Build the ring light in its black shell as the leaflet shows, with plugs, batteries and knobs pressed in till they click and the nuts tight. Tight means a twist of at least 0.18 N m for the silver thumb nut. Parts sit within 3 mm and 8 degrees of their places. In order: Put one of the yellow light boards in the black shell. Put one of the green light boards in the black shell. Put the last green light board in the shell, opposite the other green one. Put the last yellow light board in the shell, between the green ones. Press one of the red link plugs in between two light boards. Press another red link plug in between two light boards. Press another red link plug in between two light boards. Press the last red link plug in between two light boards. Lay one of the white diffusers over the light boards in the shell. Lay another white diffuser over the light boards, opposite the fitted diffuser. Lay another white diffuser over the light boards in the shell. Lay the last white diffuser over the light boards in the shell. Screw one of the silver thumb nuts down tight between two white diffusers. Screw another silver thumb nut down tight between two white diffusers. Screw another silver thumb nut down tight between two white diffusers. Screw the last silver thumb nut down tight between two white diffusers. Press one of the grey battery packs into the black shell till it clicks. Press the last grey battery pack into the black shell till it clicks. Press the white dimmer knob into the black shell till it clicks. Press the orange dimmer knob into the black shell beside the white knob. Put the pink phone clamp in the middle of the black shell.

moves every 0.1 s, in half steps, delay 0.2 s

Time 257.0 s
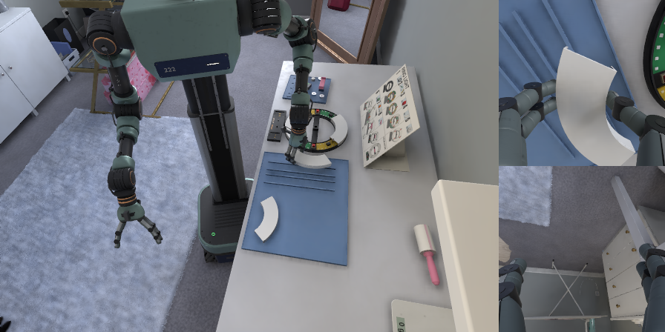C550 R379743373506583445599500510126t500425646i512574647m488574647e366683483 L529756474500600499568501573051t500534645i512466646m488466647e537652539

L503500506 B468521538
B463524543
B465523541
B476516529
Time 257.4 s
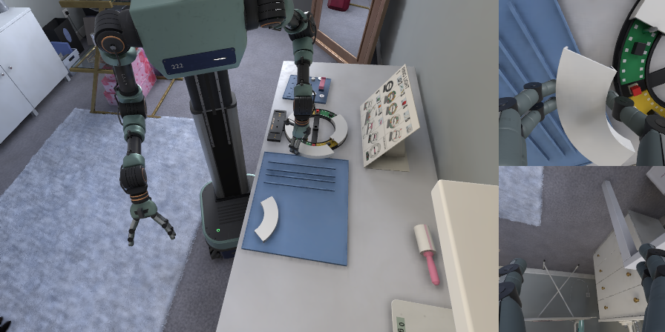C550 R398743380511583446598500520126t500425646i512574647m488574647e374683489 L537756496500600499561501580051t500534645i512466646m488466647e539652561

hold
hold
hold
hold
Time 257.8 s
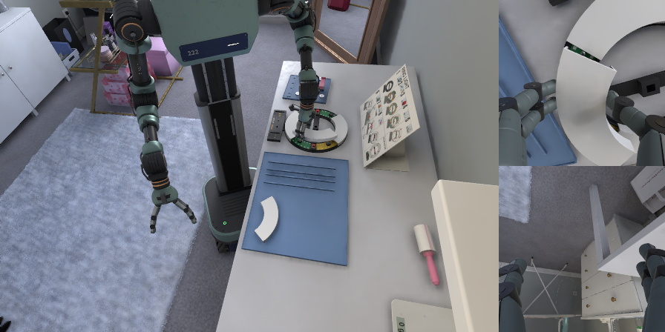C550 R408742387513583446597501525126t500425646i512574647m488574647e379683492 L542757510499600498556502583051t500534645i512466646m488466647e539652574

hold
hold
hold
hold
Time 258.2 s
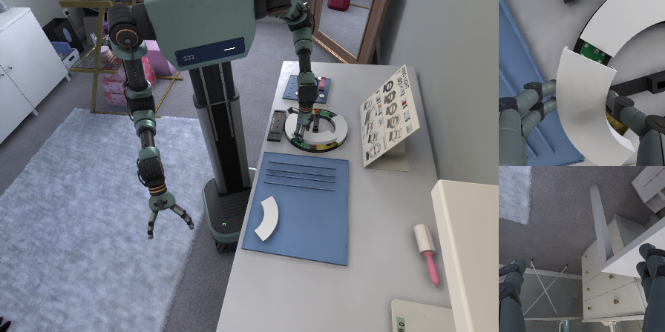C550 R407743384514583447597500525126t500425646i512574647m488574647e378683491 L541757507500600499556501583051t500534645i512466646m488466647e539652572

hold
hold
L501508498499500497500
L504518500497502496500
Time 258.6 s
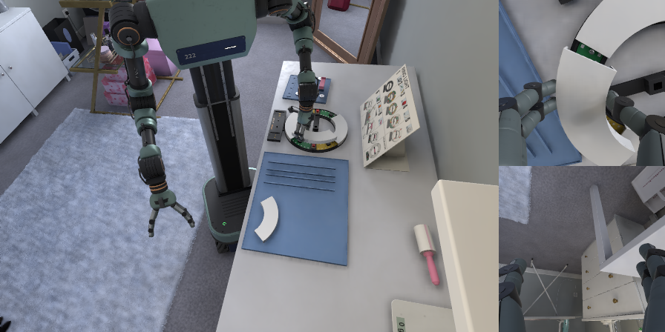C550 R407743384514583447597500525126t500425646i512574647m488574647e378683492 L541756507500600499556501583051t500534645i512466646m488466647e539652573

L502520501497502496500
L499514502
L498508499
hold
